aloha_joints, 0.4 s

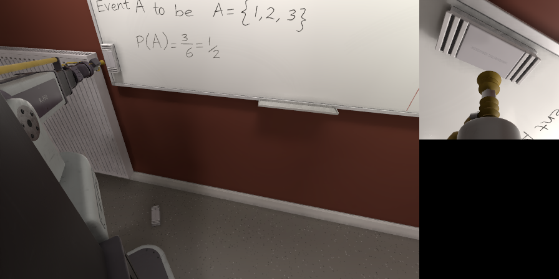R joints 11 80 88 88 -105 -35 -23, 820 -261 994, 71 -71 0, 47 47 75, 40. Torso joints 612. Camera -336 -192 1275, 70 -41 -59, -51 -86 0
[0.194, 1.389, 0.088, 0.088, -1.834, -0.615, -0.400, 1.00, 0.612]

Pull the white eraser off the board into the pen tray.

[0.214, 1.395, 0.099, 0.099, -1.836, -0.594, -0.402, 1.00, 0.612]
